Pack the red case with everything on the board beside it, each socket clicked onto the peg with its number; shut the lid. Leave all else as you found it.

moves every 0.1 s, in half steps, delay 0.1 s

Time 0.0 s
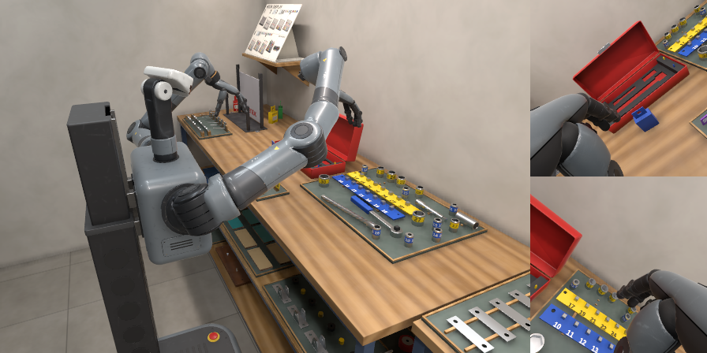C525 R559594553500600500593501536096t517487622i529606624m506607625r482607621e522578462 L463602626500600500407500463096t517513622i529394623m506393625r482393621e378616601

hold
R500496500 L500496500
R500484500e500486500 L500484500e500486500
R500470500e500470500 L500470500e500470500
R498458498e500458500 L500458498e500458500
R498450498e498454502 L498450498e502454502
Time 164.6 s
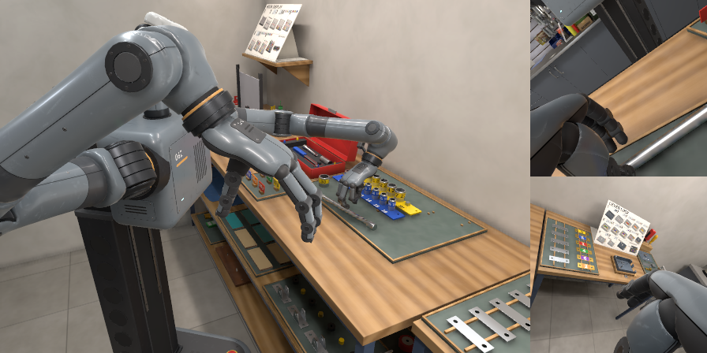C525 R497563356500600500597500475096t517487622i529606623m506607625r482607621e399560357 L565650517500600500585500552025t517474624i525432624m506432625r487460567e512598569

L500534502
hold
L498506500
L500506500
hold
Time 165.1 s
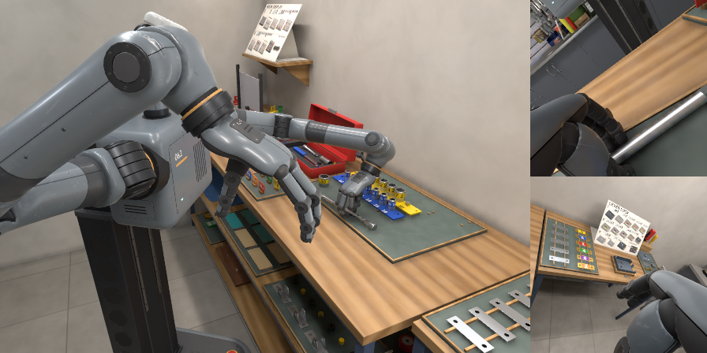C525 R496563357500600500597500475096t517487622i529606623m506607625r482607621e399560357 L565657517500600500585500552025t517474623i525432624m506432625r487460567e511601568

hold
hold
Le506480502
Le510462504
L500506500e508458504
Le510458500
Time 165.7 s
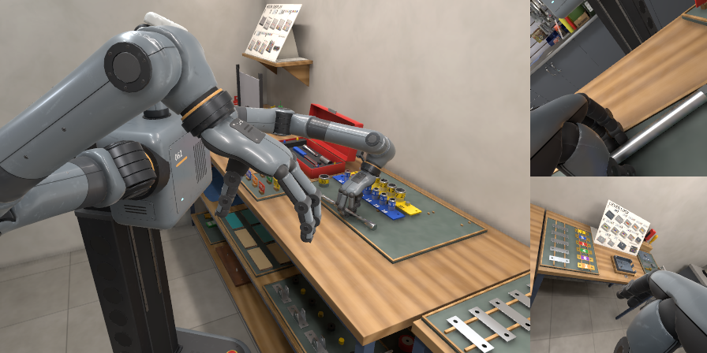C525 R496563357500600500597500475096t517487622i529606623m506607625r482607621e399560357 L565657517501600500585499552025t517474623i525433624m506432625r487460567e512596569

L498506498e512460496
Lt499499500e508462496
Le506470496
hold
hold
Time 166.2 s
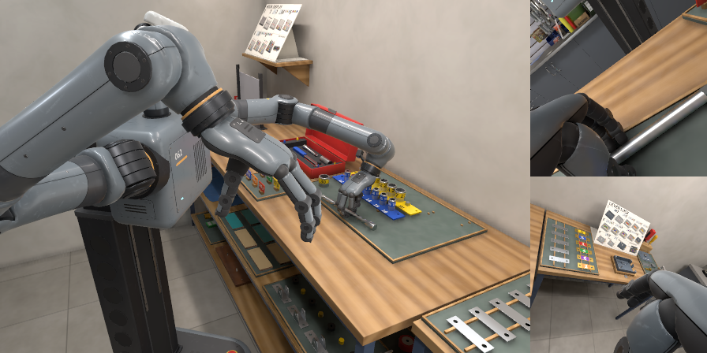C525 R496563357500600500597500475096t517487622i529606623m506607625r482607621e399560357 L565657517501600500585499552026t517475624i525433624m506432625r487460567e514586568

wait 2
L500502500t499495500i500504500m500505500
L500500500498500504500t500495500
L498500500t500495500i500504500m500505500
L498500500t500495500i500504500m500500499
Lt500495500i500504500m500499500
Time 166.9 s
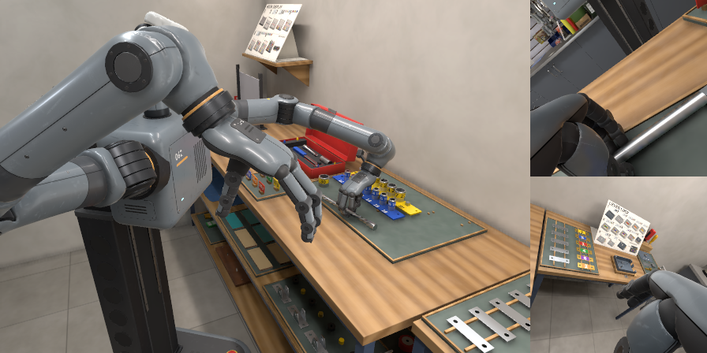C525 R497563357500600500597500475096t517487622i529606623m506607625r482607621e399560357 L565657517499600499585501552018t517471624i525436624m506437625r487460567e515585568

Lt500495500i500505500
Lt500499500i500501500
Lt501489496i500505498m500505498r500500499
Lt503479492i499510496m500510496r500500497
Lt504472488i499514494m500512494
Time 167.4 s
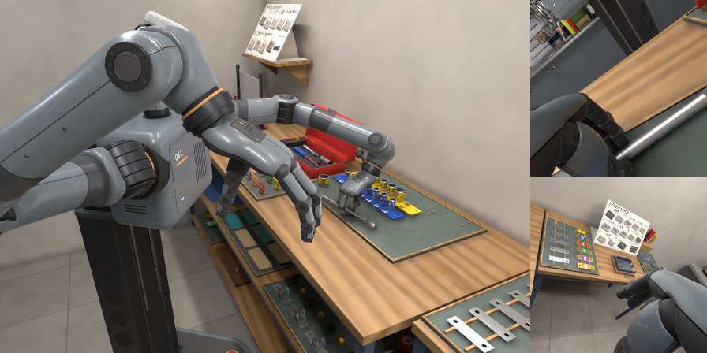C525 R497563357500600500597500475096t517487622i529606623m506607625r482607621e399560357 L565657517499600499585501552013t516467624i525439625m506437624r487460567e515585568

Lm500511495r500500497
Li499515494m500511495r500500497
L500494500i499515495r500500497
L500472500502502498500r500500497
L500446504502500498500
